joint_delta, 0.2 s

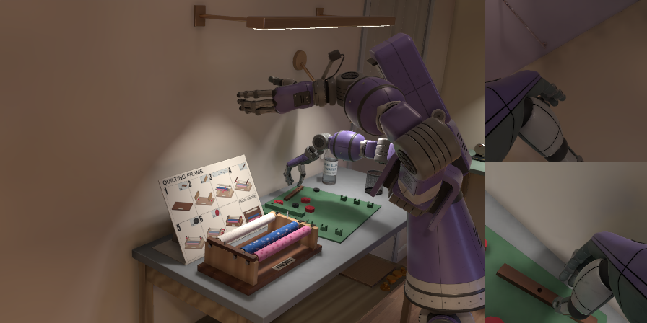R joints 72 57 -52 50 78 -51 -13, 578 -516 58, 0 0 -100, 100 -4 0, 24, tips 15 28 124, 21 67 125, 4 67 125, -12 68 122. L joints 34 123 24 132 -112 69 0, 408 301 589, 96 -27 -1, -26 -93 28, 96, tips 15 12 123, 21 -106 124, 4 -106 125, -13 -107 122. Torso joints 513. Base. Camera -107 1465 805, 40 -86 -30, -90 -44 4

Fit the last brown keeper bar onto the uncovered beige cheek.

R500500500502499500503501t500500500i500500500m500500500 B500500500
